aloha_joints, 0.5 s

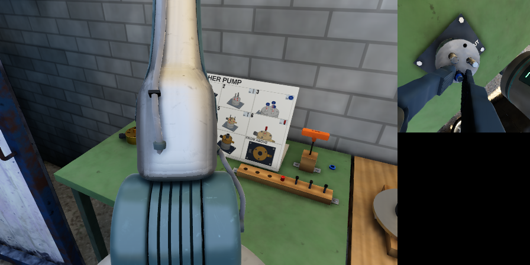R joints -27 42 106 -1 50 -90, 442 201 100, -27 -16 -95, -84 -44 31, 17. Torso joints 253. Base. Camera -131 -104 601, 77 37 -52, 43 -90 -2
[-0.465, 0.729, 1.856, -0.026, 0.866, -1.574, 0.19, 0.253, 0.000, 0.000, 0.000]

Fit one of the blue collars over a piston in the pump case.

[-0.465, 0.734, 1.856, -0.025, 0.860, -1.575, 0.30, 0.253, 0.000, 0.000, 0.000]
